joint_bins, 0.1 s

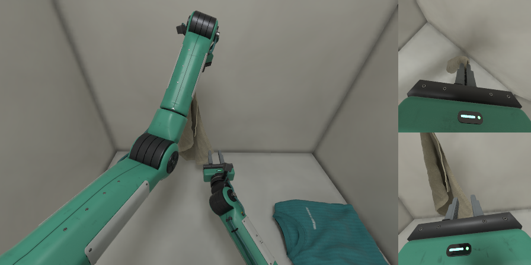R joints 8 4 -31 108 -50 -35 52, 650 -66 1157, 100 6 3, 6 -100 -1, 30. L joints 77 -20 -9 57 162 110 -138, 798 30 1422, 49 19 -85, 48 -88 7, 3. Torso joints 862. Base. Head 0 38. Camera 143 -1 1665, 79 0 -62, 0 -100 0

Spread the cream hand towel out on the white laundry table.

128 128 128 128 128 128 128 70 128 128 128 128 128 128 128 0 128 128 128 128 128 128
